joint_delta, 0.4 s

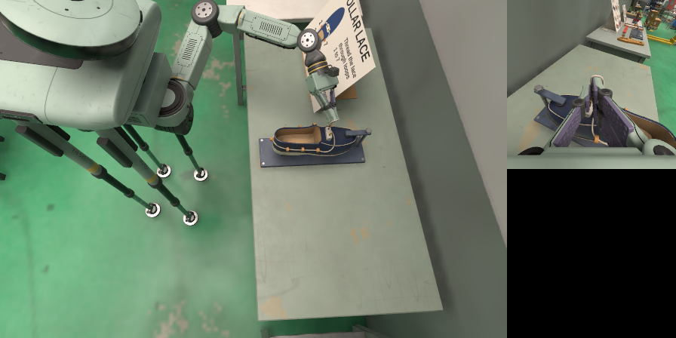R joints -87 101 82 105 26 49 50, 741 70 217, 45 -78 -43, -83 -55 13, 2. Torso joints 609. Base. Camera 560 -453 1024, -5 35 -93, 99 15 0

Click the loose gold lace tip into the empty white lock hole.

R499495505504504496503498 B500500500
